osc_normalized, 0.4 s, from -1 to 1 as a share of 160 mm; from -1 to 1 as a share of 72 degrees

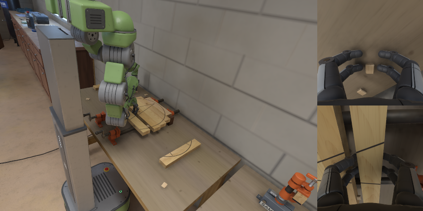R 277 4 79, 0 0 -100, -100 -1 0, 53, tips 18 -35 147, 18 34 147, -18 34 146, -18 -34 146. L 573 415 0, 0 0 -100, 72 70 0, 32, tips 18 24 131, 18 -24 131, -18 -24 131, -18 24 131. Base. Camera -280 -864 807, 59 62 -52, 77 -63 13

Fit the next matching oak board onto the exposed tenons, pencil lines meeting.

[0.003, -0.002, 0.004, 0.000, -0.020, 0.000, 0.09, 0.000, -0.063, 0.009, 0.000, 0.095, 0.015, 0.000, 0.098, 0.016, 0.000, -0.092, 0.018, -0.005, 0.001, -0.002, 0.002, 0.002, 0.019, 0.75, 0.000, -0.029, 0.001, 0.000, 0.040, 0.000, 0.000, 0.040, 0.000, 0.000, -0.040, 0.000, 0.000, 0.000, 0.000]
